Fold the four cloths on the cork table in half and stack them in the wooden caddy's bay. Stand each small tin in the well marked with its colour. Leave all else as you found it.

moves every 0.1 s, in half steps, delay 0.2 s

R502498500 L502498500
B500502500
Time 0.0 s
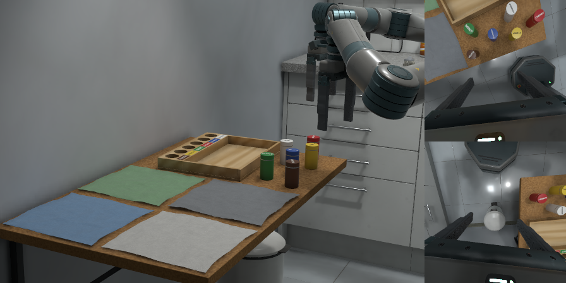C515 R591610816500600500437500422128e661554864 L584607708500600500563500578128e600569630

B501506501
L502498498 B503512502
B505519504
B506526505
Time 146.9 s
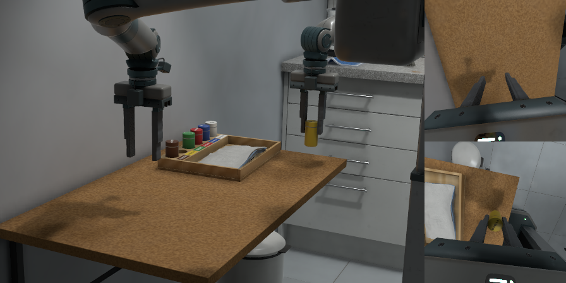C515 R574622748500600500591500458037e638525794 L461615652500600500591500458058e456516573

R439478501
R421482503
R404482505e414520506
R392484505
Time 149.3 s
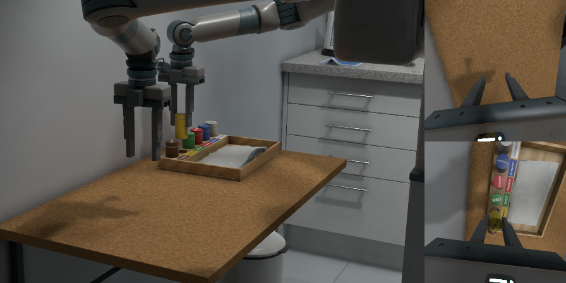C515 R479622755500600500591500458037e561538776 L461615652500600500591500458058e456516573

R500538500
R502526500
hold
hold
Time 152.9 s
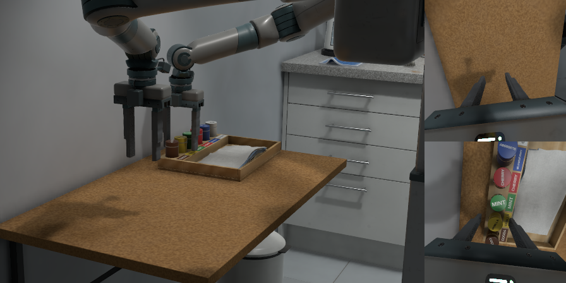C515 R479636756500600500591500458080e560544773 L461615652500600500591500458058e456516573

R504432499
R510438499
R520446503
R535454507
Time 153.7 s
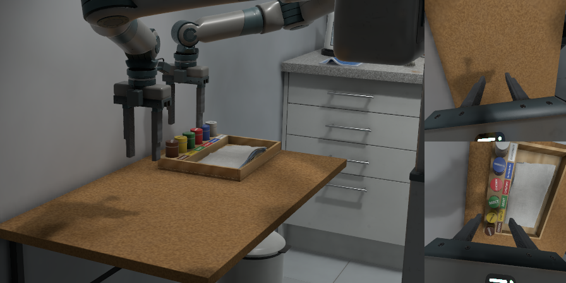C515 R485619757500600500591500458080e568536781 L461615652500600500591500458058e456516573

R623470528e606476551
R631472529e612476548
R635474529
R631476529
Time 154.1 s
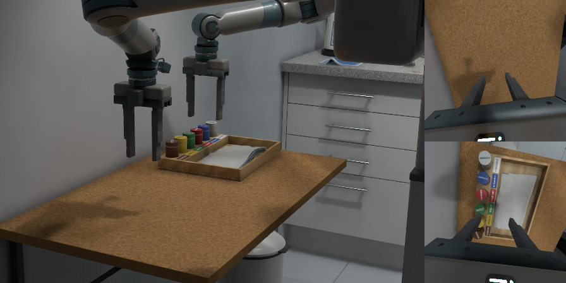C515 R499615761499600500591501458080e580533788 L461615652500600500591500458058e456516573

R627478528
R621478527
R617480527
R618480525
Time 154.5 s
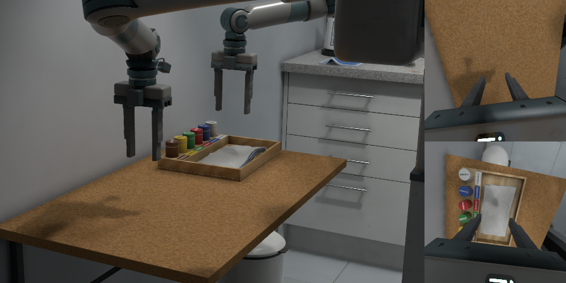C515 R520611765499600500591501458080e599529794 L461615652500600500591500458058e456516573

R619480527
R623480528
R625480528
R626482526
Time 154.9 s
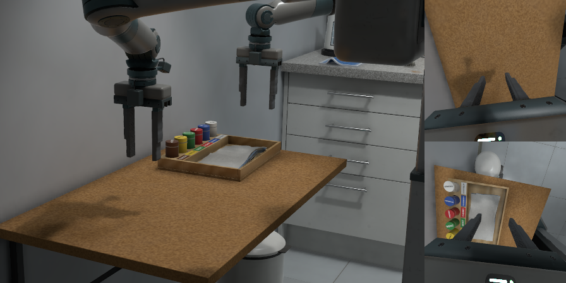C515 R541608770500600500591501458080e623522797 L461615652500600500591500458058e456516573

R622482525
R614484524
R604486523
R592488519
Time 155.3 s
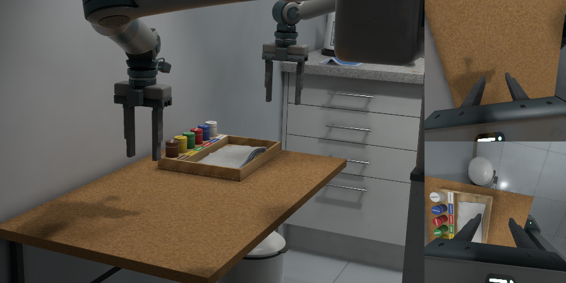C515 R560606775500600500591500458080e642514795 L461615652500600500591500458058e456516573

R577490515
R555492512
R532494505
hold
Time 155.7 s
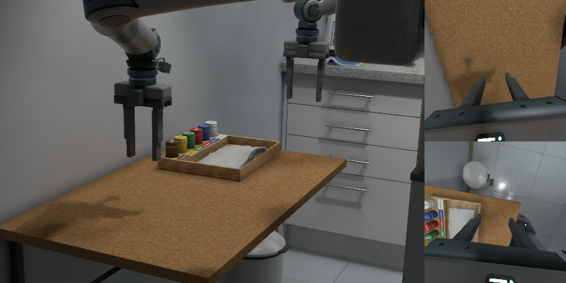C515 R573604778500600500591500458080e652508793 L461615652500600500591500458058e456516573

hold
R502498498
hold
hold
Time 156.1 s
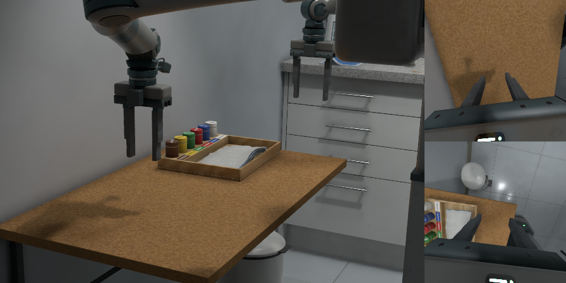C515 R577604779500600500591500458080e656506791 L461615652500600500591500458058e456516573

hold
hold
R501498496
hold
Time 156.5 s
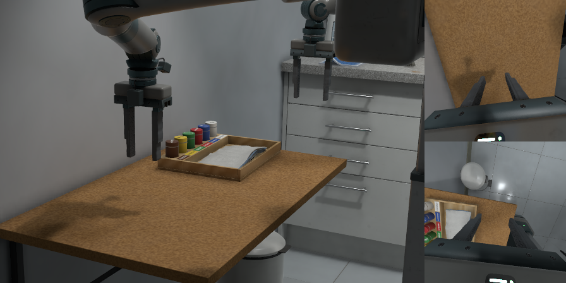C515 R577604779500600500591500458080e656506791 L461615652500600500591500458058e456516573

hold
hold
hold
hold
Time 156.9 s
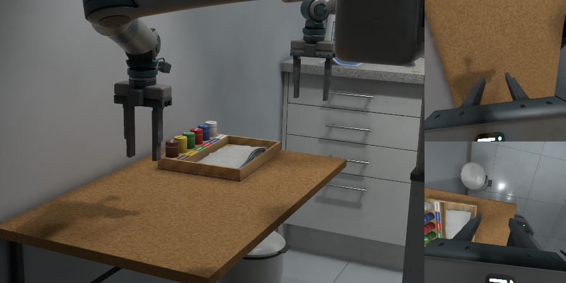C515 R577604779500600500591500458080e656506791 L461615652500600500591500458058e456516573

done
